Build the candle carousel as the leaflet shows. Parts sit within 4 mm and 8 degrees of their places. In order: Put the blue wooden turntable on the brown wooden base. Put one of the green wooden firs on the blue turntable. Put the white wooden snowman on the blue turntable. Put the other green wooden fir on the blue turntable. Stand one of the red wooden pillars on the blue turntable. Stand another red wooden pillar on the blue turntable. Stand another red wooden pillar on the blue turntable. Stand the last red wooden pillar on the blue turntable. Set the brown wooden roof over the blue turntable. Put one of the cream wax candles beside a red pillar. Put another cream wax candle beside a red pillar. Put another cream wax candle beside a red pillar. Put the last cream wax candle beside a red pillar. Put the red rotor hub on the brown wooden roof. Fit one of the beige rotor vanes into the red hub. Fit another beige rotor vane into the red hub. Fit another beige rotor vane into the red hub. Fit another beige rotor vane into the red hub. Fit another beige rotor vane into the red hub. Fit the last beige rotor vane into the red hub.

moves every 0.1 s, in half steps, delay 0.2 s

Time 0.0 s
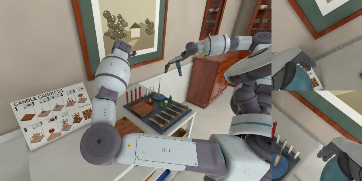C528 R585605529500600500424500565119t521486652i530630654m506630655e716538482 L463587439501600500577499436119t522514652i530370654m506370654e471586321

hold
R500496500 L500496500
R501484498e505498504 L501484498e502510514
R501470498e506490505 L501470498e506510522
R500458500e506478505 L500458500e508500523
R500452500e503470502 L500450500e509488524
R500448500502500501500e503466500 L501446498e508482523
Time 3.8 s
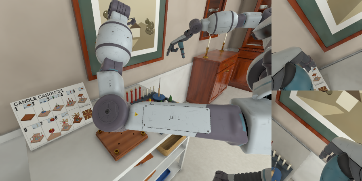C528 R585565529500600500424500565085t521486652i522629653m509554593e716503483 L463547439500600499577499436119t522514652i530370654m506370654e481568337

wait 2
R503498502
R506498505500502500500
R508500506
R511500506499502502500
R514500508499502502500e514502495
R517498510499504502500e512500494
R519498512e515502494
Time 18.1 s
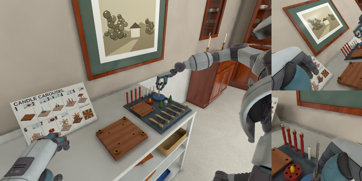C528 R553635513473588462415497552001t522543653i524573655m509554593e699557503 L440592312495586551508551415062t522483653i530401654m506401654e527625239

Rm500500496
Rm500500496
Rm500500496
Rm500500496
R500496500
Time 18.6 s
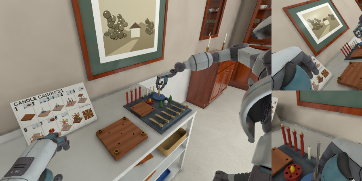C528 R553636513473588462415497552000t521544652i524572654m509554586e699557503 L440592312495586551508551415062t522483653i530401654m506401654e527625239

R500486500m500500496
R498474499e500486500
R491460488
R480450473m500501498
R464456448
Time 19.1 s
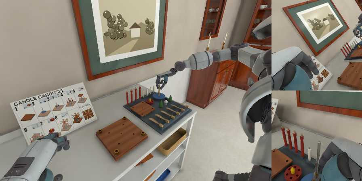C528 R553632513473588462415497552000t521544652i524572654m509554581e699556503 L440592312495586551508551415062t522483653i530401654m506401654e527626239

R448468429
R439478414500498500500e450484513
R437486410e438488513
R436492409500498500500e430490513
R436494409500498500500e426496512
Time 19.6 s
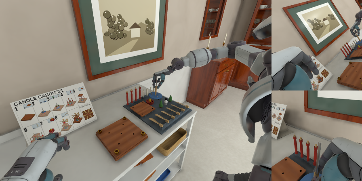C528 R541623497473588461415497552000t521544652i524572654m509555579e693552504 L440592312495586551508551414062t522483653i530401654m506401654e527625239

R436494409500496500500e424498511
R438496409e424506508
R438494409e419508504
R437496410499498502500e416506502
R436498409e413510500
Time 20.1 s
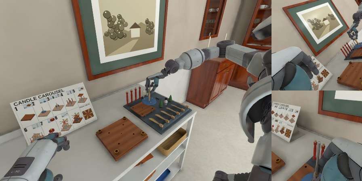C528 R524622473474588461414497550000t521544652i524572654m509555579e673551508 L440592312495586551508551414062t522483653i530401654m506401654e527626239

R436498409500498500500e408510496
R436494409e404510491
R437496410500498500500e407510488
R437494410e403508482
R438498409502496501500e406512479
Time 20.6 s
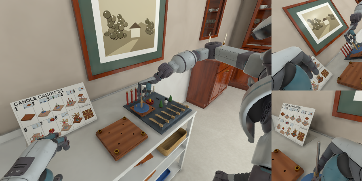C528 R507621449475588460413497549000t521544652i524572654m509555579e650553507 L440592312495586551508551414062t522483653i530401654m506401654e527625239

R436496409e406514475
R434494411e401508468
R437500410499498502500e402508464
R438502409t503514496e407512460
R440504413e411516456
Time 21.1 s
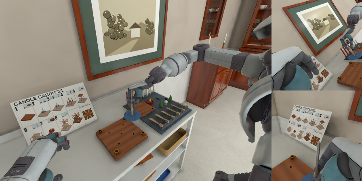C528 R490620425476588460412497547000t521544652i524572654m509555579e624555501 L440592312495586551508551414062t522483653i530401654m506401654e527625239

R444512418e415518454
R453524432500500500500
R464530451
R482532474
R494528491
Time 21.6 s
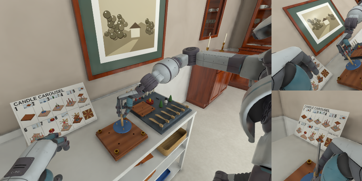C528 R476624405476588459411497546000t522544653i524572654m509555579e601559490 L440592312495586551508551414062t522483653i530401654m506401654e527625239

R502516501
hold
hold
hold
R500500500
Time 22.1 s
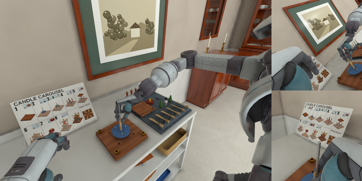C528 R475629403476588459411497546000t522544653i524572654m509555579e598565487 L440592312495586551508551415062t522483653i530401654m506401654e527625239

R498504499501502498500
R498508499502504497500
R498510499e492498494
R498510499e497498498
R500508500
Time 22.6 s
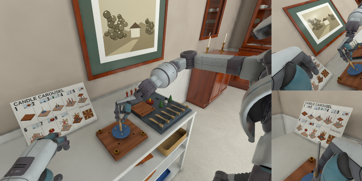C528 R474630402476589461412497547000t522544653i524572654m509555579e597565487 L440592312495586551508551415062t522483653i530401654m506401654e527625239

R501510498
R500508500
R500508500
R500508500
R500510500
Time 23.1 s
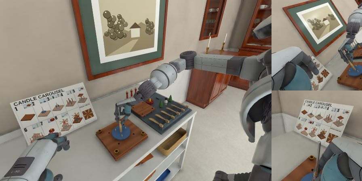C528 R474632402476589461412497547000t522544653i524572654m509555579e597566486 L440592312495586551508551415062t522483653i530401654m506401654e527625239

hold
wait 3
Rt502507498i501493498
Rt499500500i500499500
Rt500499500i500501500
hold
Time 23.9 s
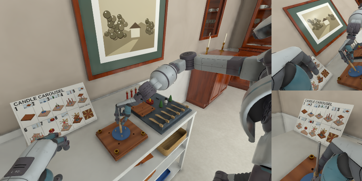C528 R474634402476589461412497547000t522544653i524573654m509555579e597567486 L440592312495586551508551415062t522483653i530401654m506401654e527625239

Rt500499500i500501500
Ri500501500
Rt500495500i499505500m500500501
Rt500490500i498510500m500501504
Rt500490500m500499505
Ri499506500m500499509
Rm500499506
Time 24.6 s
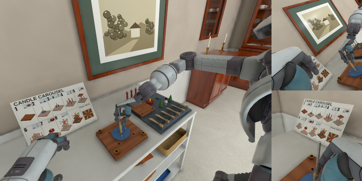C528 R474634402476589461412497547009t521538653i523579655m509556580e597567486 L440592312495586551508551415062t522483653i530401654m506401654e527625239

Ri500501500m500501505
Rm500500503
hold
R503496502m499500502
R507486508m499500502
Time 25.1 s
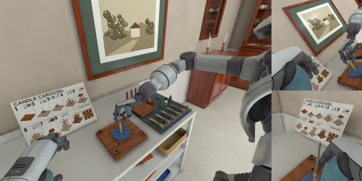C528 R474634402476589461412497547019t521531653i523585655m509555589e597567486 L440592312495586551508551415062t522483653i530401654m506401654e527625239

R517480520m500500502
R532484534504496498500m500500502e534472525
R549492552507492498500t500498500i499502500e549466534
R560494563508490496500e564464541
R572498571509490494500e576464542
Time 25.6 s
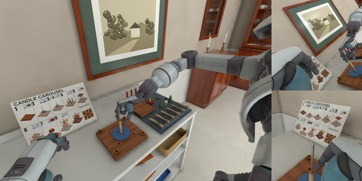C528 R478631406477589462412497547019t521531653i523585655m509554592e601564489 L440592312495586551508551415062t522483653i530401654m506401654e527625239

R575496574512486494500e580460540
R578502576513484492500e582460537
R576504575515484494500e585464534
R576502575515484494500e584460528
R578502573515484494500e580460523
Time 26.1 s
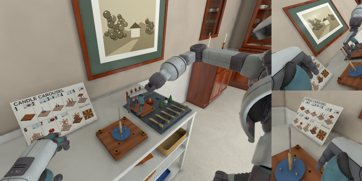C528 R496630424484594469407497536022t521529653i522587655m508555593e620555500 L440592312495586551508551415062t522483653i530401654m506401654e527626239

R578504573516484495500e584462521
R576504575516482495500e587468518
R576500575516482495500e588468513
R579506574516484495500e587476510
R578504573517484498500e588476506
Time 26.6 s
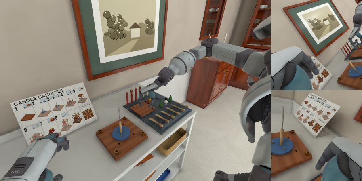C528 R517631444491598481402496522022t521529653i522587655m508555593e643546506 L440592312495586551508551415062t522483653i530401654m506401654e527625239

R578506573515486496500e588482503
R575502574514486498500e590482500
R574510571511488498500e590494497
R564506565510490500500e579496494
R555512554508492499500
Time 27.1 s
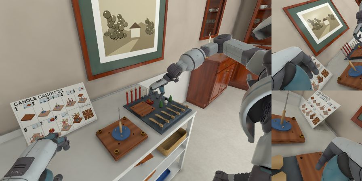C528 R538633464496600494400496507022t521529653i522587655m508555593e667541507 L440593312495586551508551415062t522483653i530401654m506401654e527626239

R540518537
R522518521
R508516509501500498500
R502510504
hold
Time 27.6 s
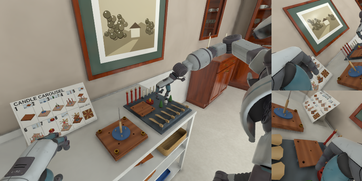C528 R551636477495600500400495501022t521529653i522587655m508555593e683542506 L441592312495586551508551415062t522483653i530401654m506401654e527625239

hold
hold
R500512500
R500528500
R500546500
R499552502e480520503
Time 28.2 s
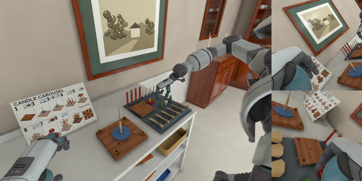C528 R551638477496600500400496501022t521529653i522587655m508555593e682543506 L440592312495586551508551415062t522483653i530401654m506401654e527625239

R500548500
R500534500
R501520498
R500504500
hold
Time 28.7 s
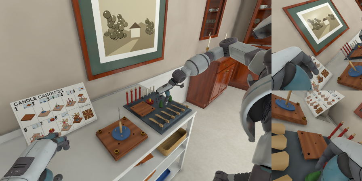C528 R551650477496600500400496501022t521529653i522587655m508555593e679548507 L440592312495586551508551414062t522483653i530401654m506401654e527625239

Rt500501500i500497500
Rt500505500i501494500
Rt500508500i501491500
Rt500511500i501489500
Rt500510500i500494500
